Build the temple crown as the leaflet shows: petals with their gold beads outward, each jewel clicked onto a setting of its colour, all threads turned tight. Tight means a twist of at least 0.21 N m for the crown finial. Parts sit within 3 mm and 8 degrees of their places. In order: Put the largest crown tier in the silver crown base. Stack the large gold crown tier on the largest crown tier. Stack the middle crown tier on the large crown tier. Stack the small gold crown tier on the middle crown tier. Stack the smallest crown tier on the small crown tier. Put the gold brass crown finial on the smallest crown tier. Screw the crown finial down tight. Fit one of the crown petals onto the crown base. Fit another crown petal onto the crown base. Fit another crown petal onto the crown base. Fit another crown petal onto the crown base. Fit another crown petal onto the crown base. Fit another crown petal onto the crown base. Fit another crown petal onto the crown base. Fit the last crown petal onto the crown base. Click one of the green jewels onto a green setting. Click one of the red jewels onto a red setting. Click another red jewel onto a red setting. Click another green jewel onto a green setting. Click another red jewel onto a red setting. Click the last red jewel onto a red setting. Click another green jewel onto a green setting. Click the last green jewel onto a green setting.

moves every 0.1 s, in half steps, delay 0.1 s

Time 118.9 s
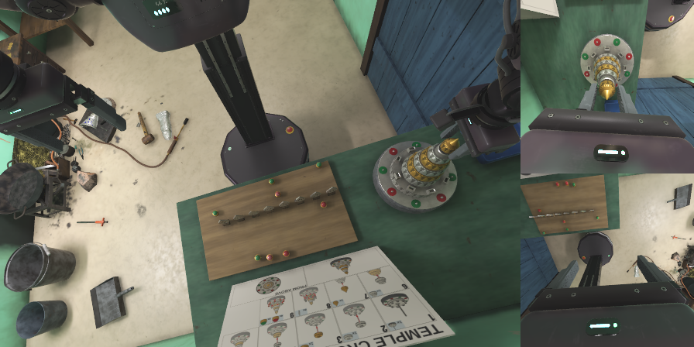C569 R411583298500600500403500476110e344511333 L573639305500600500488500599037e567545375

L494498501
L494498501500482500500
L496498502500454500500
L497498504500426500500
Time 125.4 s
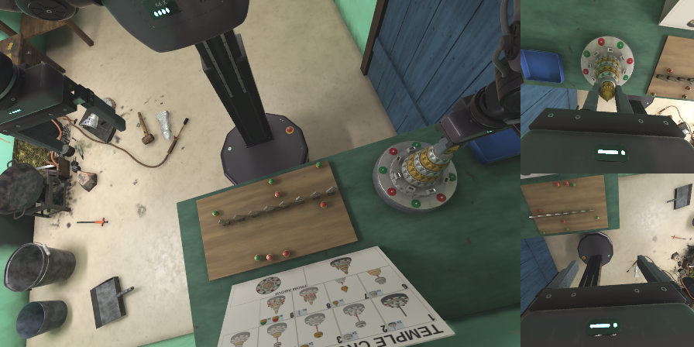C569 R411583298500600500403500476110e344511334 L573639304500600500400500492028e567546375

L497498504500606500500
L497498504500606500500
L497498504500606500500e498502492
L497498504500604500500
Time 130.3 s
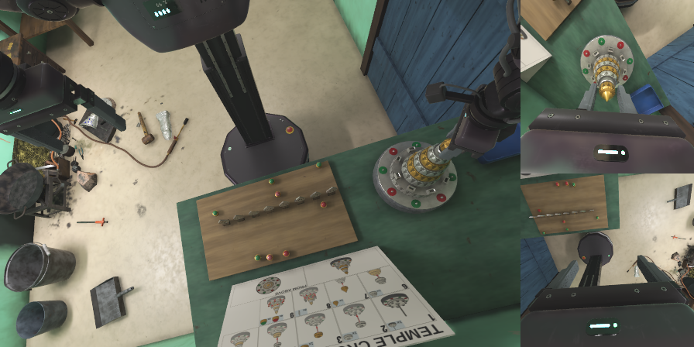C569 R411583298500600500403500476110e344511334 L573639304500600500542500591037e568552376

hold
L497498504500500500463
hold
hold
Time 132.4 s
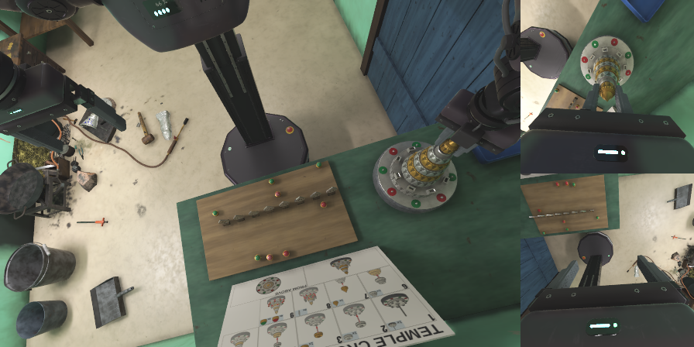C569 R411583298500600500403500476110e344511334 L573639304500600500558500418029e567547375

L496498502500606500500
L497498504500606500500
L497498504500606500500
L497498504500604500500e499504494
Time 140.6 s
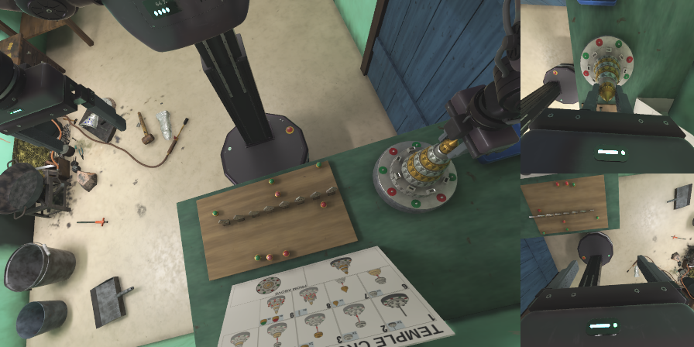C569 R411583298500600500403500476110e344511333 L573640304500600500500500400029e567547375

L496498502500606500500
L497498504500606500500
L497498504500604500500
L497498504500604500500e499504494
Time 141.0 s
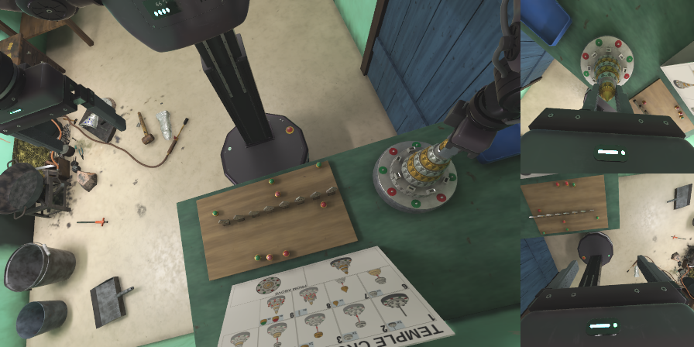C569 R411583298500600500403500476110e344511334 L573640304500600500429500430029e567546375

L497498504500606500500
L497498504500606500500
L497498504500606500500e498502492
L497498504500606500500
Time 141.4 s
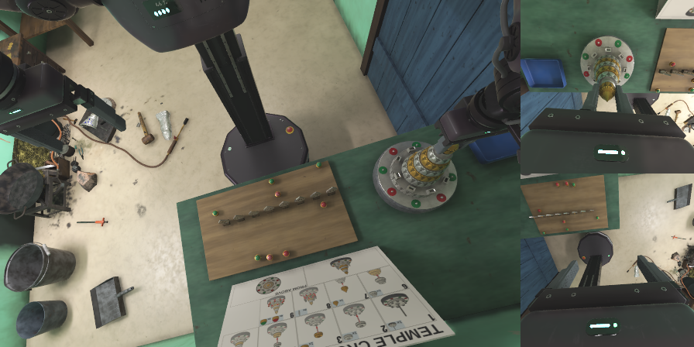C569 R411583298500600500403500476110e344511334 L573640304500600500400500503029e567547375

L497498504500604500500
L497498504500604500500e499504494
L497498504500606500500
L497498504500604500500
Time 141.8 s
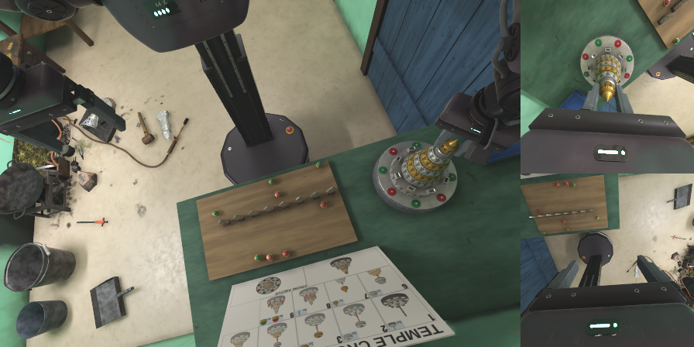C569 R411583298500600500403500476110e344511334 L573640304500600500432500573029e567547375

L497498504500592500500
L499498503500574500500
L499498503500544500500
hold
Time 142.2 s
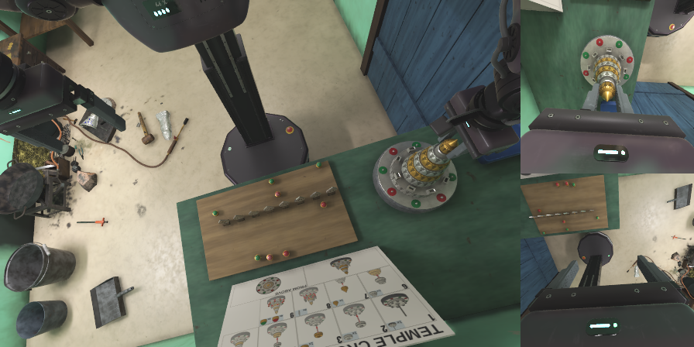C569 R410583298500600500403500476110e344511334 L573640304500600500488500599029e567546374

hold
hold
L499498503500500500510
L499498503500500500508
hold
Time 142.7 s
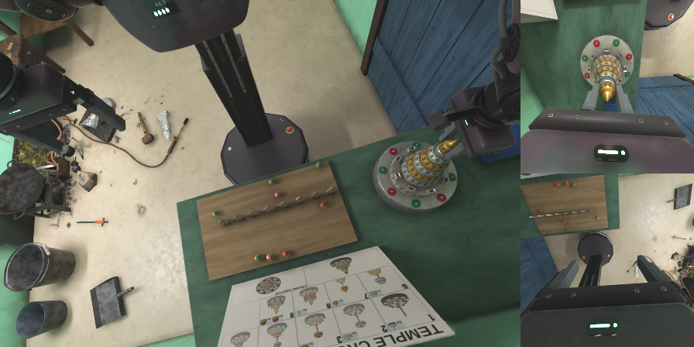C569 R410583298500600500403500476110e344511334 L573640304500600500491500600030e567545374

hold
hold
hold
L496498502499484498500
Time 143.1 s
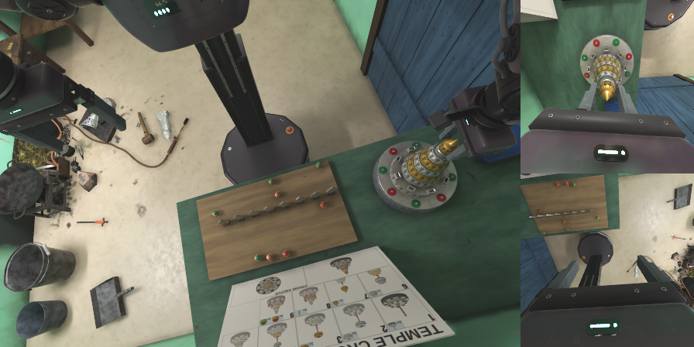C569 R411583298500600500403500476110e344511334 L573640304500600500490500600037e567545374

L496498502499454498500
L496498502500426500500
L496496502500406500500e499504494
L497498504500398500500
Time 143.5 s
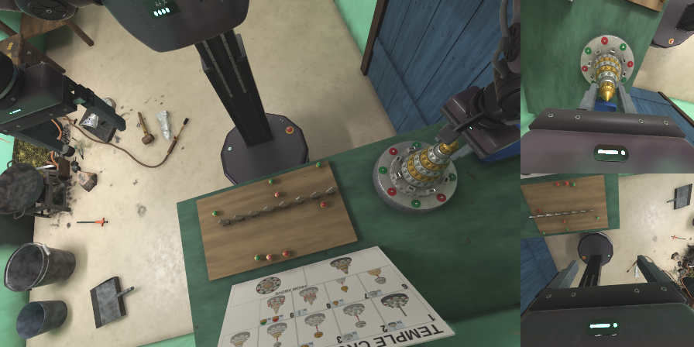C569 R411583298500600500403500476110e344511334 L573640304500600500443500582037e567547375

L498498501500396500500
L498498501500394500500
L496498502500394500500
L497498504499396498500e500508496
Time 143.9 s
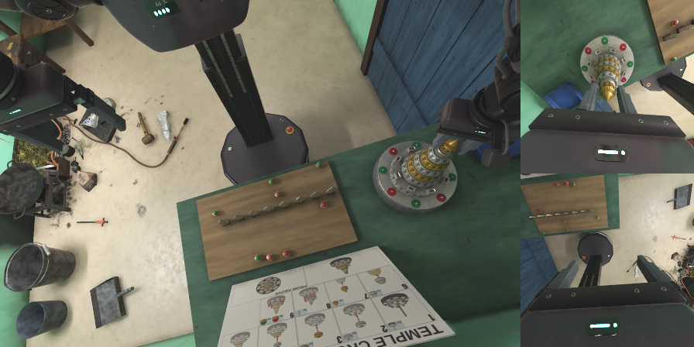C569 R411583298500600500403500476110e344511333 L573640304500600500401500516037e568550375

L497498504499396498500
L496498502500394500500
L496498502500394500500
L498498501500396500500e499506494
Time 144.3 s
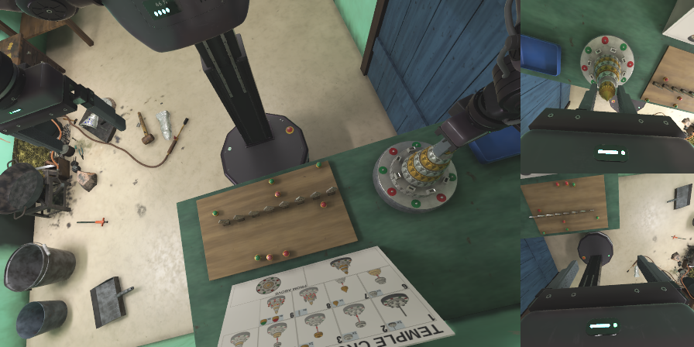C569 R411583298500600500403500476110e344511334 L572640304500600500419500441037e568552376

L499498503500396500500
L499496503500394500500
L497498504500394500500e498500492
L496498502500394500500e497490495
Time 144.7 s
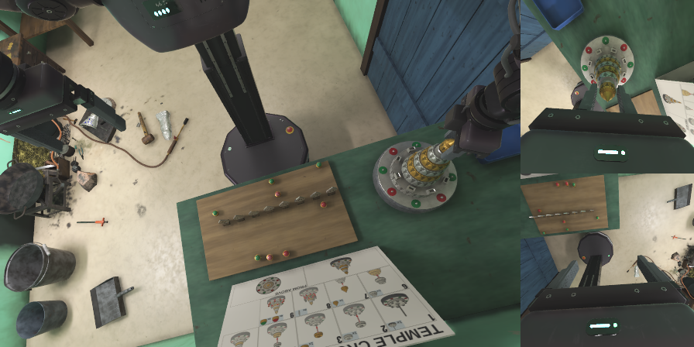C569 R411583298500600500403500476110e344511333 L573640304500600500486500401037e568553376

L496498502499396498500
L496498502500394500500
L496498502500394500500e498502492
L498498501500396500500e496492488
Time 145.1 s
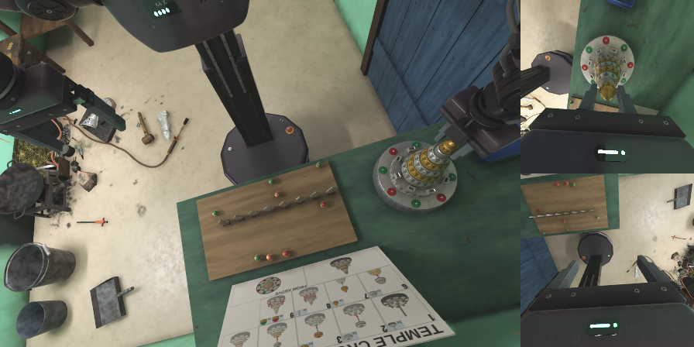C569 R411583298500600500403500476110e344511334 L573640304500600500562500421037e568553376

L498496501500396500500
L497496504500394500500
L497498504500394500500e497494495
L498498501500396500500
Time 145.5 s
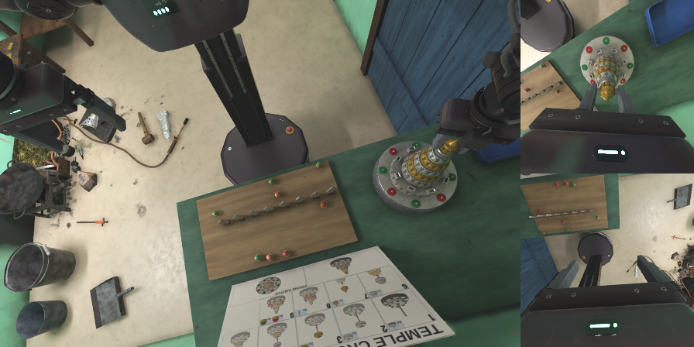C569 R411584298500600500403500476110e344511333 L573640305500600500599500489037e568553376

L498496501500394500500
L497500504500394500500e499504494
L496498502500394500500
L496498502500402500500
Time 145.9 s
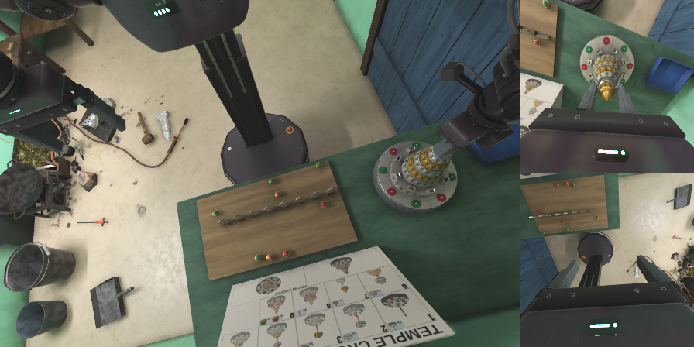C569 R411583298500600500403500476110e344511333 L573640304500600500577500564037e568553376

L497500504500416500500
L499498503500440500500
L498498501500472500500
hold
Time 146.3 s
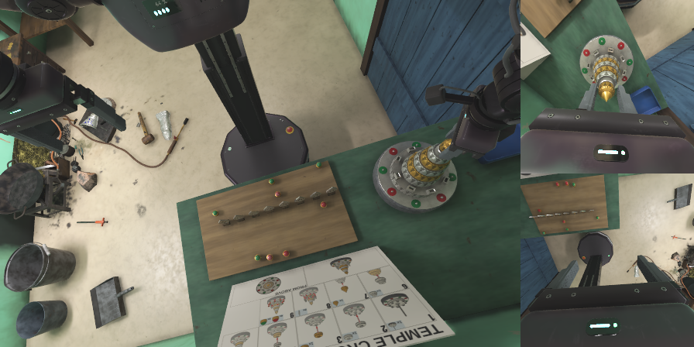C569 R411583298500600500403500476110e344511333 L573640304500600500541500591037e569555376

hold
L496496502500500500463
hold
hold
hold
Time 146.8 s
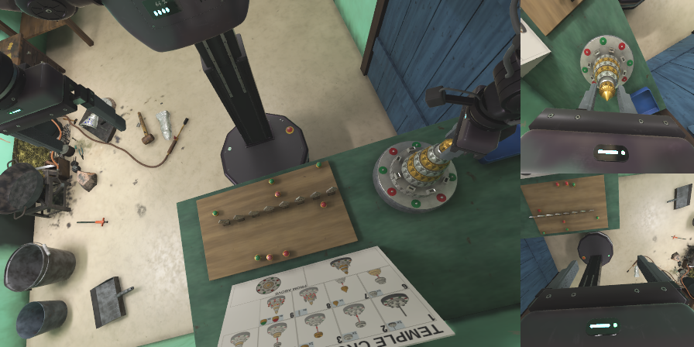C569 R411583298500600500403500476110e344511333 L573640304500600500541500591037e569555376

hold
hold
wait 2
L497498504500518500500
L497498504500548500500e498492496
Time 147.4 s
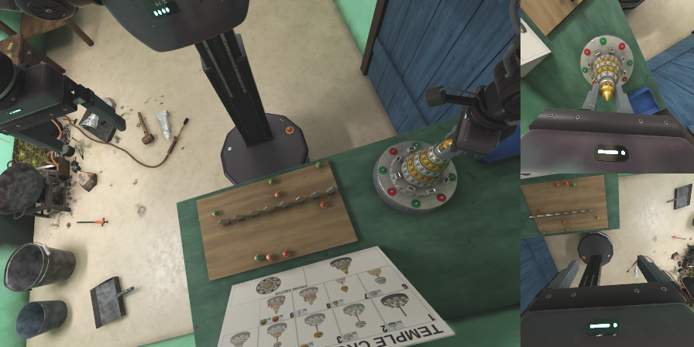C569 R411583298500600500403500476110e344511333 L573640304500600500542500591029e569555376

L496498502500576500500e495482491
L497498504500594500500e495480489
L497498504500602500500
L497498504500606500500e495486491
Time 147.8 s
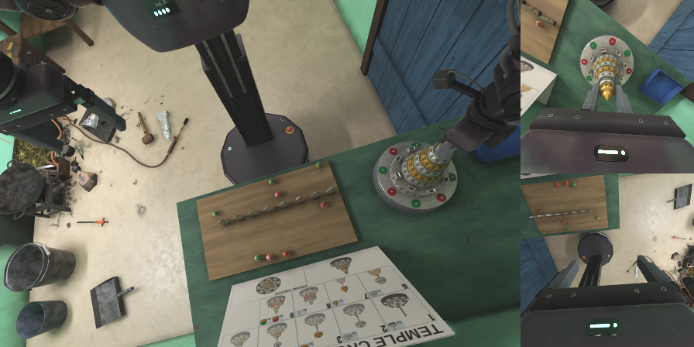C569 R411583298500600500403500476110e344511334 L573640304500600500586500550029e568551375

L497498504500606500500
L497498504500606500500
L497498504500606500500
L497498504500606500500
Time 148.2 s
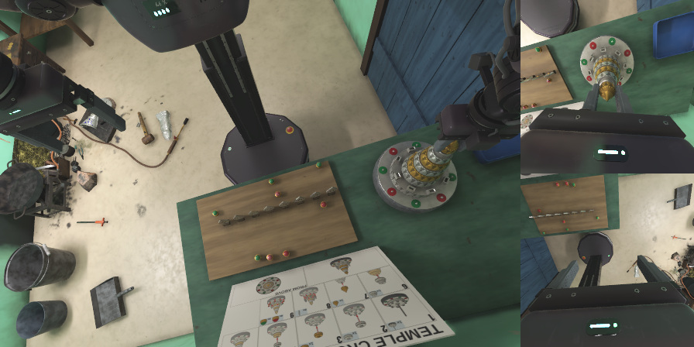C569 R411583298500600500403500476110e344511334 L573640304500600500596500473029e568549375

L497498504500608500500
L497498504500608500500e495488491
L497498504500606500500
L497498504500606500500
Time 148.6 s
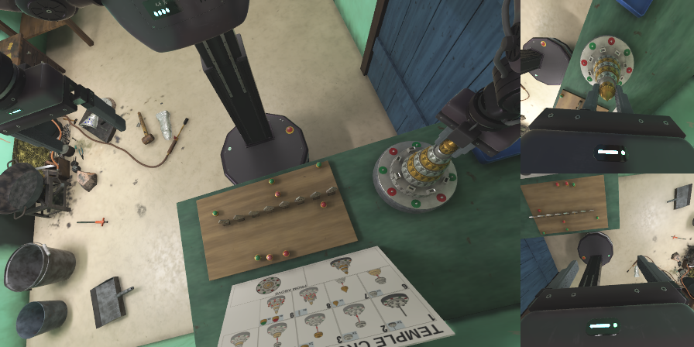C569 R411583298500600500403500476110e344511334 L573640304500600500546500411029e567547375

L497498504500606500500
L497498504500606500500
L497498504500606500500
L497498504500606500500
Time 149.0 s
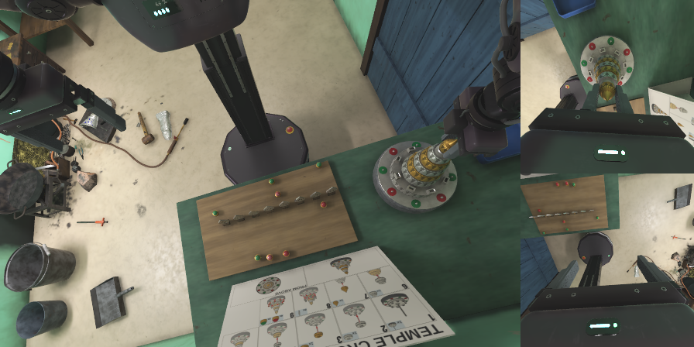C569 R411583298500600500403500476110e344511333 L573640304500600500468500405029e567546375

L497498504500608500500
L497498504500608500500e499506494
L497498504500606500500
L497498504500606500500e498504492
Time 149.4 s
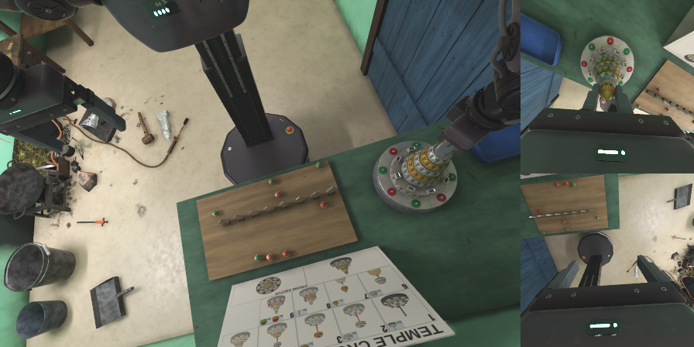C569 R411584298500600500403500476110e344511334 L573640304500600500409500458029e567546375

L497498504500606500500
L497498504500606500500
L496498502500608500500e498500492
L496498502500608500500e500510491
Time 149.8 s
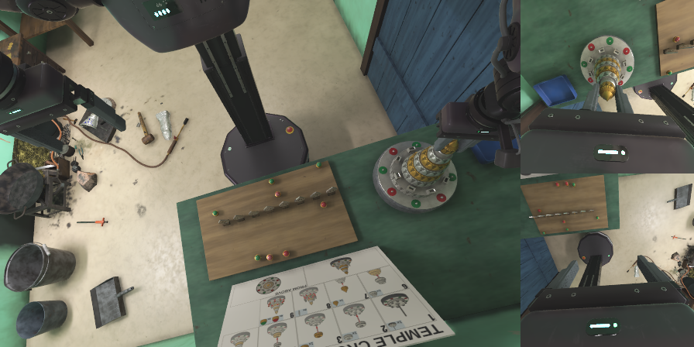C569 R411583298500600500403500476110e344511334 L573640304500600500407500536029e567546375

L497498504500600500500
L497498504500586500500
L497498504500562500500
L497498504500530500500
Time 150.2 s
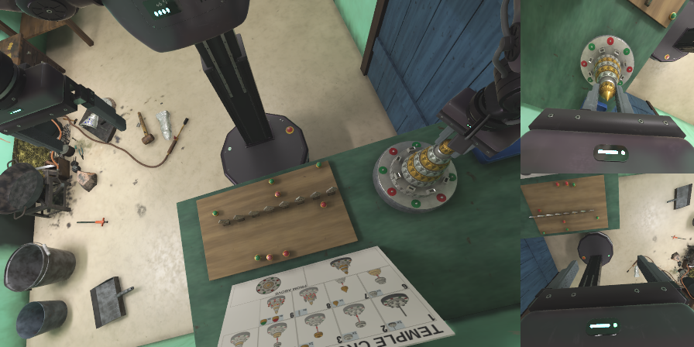C569 R411583298500600500403500476110e344511334 L573640304500600500450500587029e567547375

hold
L496498502
hold
L496498502500502500511
hold
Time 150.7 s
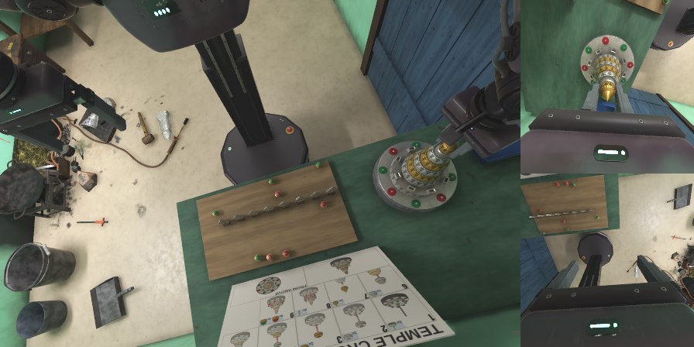C569 R411583298500600500403500476110e344511334 L573640304500600500457500590029e567546375

hold
hold
hold
hold
